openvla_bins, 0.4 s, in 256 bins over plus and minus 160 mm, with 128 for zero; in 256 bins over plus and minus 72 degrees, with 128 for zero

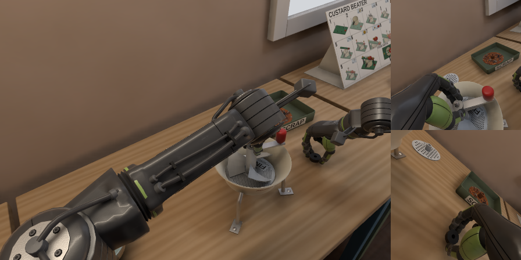R 343 72 782, 7 77 63, -55 -50 67, 24, tips 15 23 124, 24 62 126, 6 63 126, -10 40 66, -21 39 60. L 125 36 603, 35 63 70, 40 57 -72, 15, tips 17 -31 124, 24 -60 125, 7 -62 125, -10 -43 56, -22 -42 51. Base. Camera 590, -7 -78 -62

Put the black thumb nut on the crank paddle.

128 127 127 128 128 128 21 129 135 127 127 128 127 128 125 128 128 128 125 128 128 126 128 128 128 128 129 129 1 127 134 130 129 126 129 128 126 129 128 128 128 128 128 128 128 128 128
